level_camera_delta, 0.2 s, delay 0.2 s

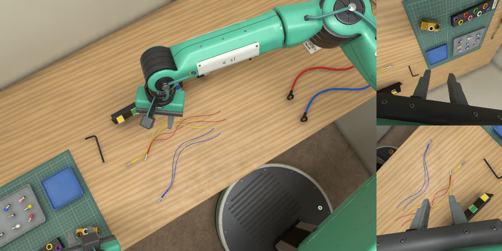R -66 759 175, -6 94 -32, -100 -3 9, 36. L -244 731 -102, -52 78 34, -85 -47 -22, 33. Camera 931, 1 98 22, 100 -1 0

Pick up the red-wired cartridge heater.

R456571454489526499494 L491506521501524523489
